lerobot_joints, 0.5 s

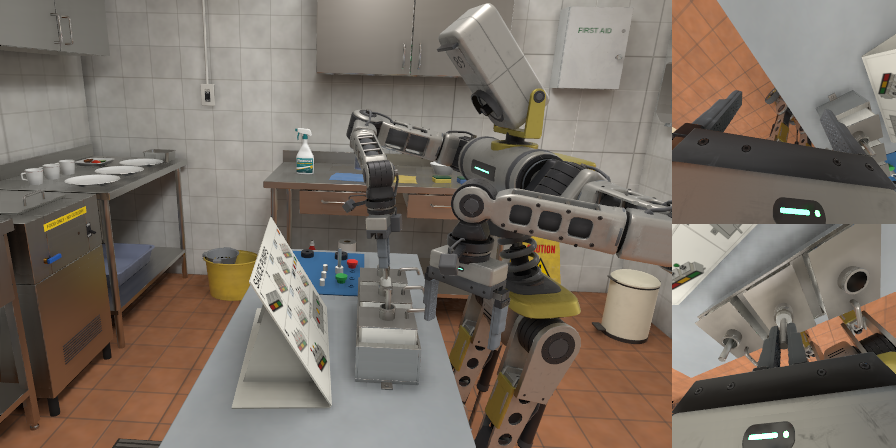R joints 105 15 -107 108 -74 71 115, 337 9 202, -10 6 -99, -46 -89 0, 11. L joints 125 93 -119 126 -88 95 66, 310 380 233, 1 0 -100, 55 -84 0, 110. Torso joints 465. Base. Camera 629 1033 607, -16 -94 -29, -99 16 2
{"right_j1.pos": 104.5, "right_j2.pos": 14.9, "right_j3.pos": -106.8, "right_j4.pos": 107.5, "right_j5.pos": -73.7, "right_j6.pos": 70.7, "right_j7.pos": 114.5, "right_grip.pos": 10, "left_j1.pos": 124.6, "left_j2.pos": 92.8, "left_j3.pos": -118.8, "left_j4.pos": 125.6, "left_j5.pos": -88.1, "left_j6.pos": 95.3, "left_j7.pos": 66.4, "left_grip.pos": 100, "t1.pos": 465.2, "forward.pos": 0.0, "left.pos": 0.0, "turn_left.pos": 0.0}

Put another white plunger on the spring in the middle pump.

{"right_j1.pos": 106.1, "right_j2.pos": 11.9, "right_j3.pos": -108.9, "right_j4.pos": 110.4, "right_j5.pos": -78.8, "right_j6.pos": 69.5, "right_j7.pos": 121.1, "right_grip.pos": 0, "left_j1.pos": 124.6, "left_j2.pos": 92.8, "left_j3.pos": -118.8, "left_j4.pos": 125.6, "left_j5.pos": -88.1, "left_j6.pos": 95.3, "left_j7.pos": 66.5, "left_grip.pos": 100, "t1.pos": 465.2, "forward.pos": 0.0, "left.pos": 0.0, "turn_left.pos": 0.0}
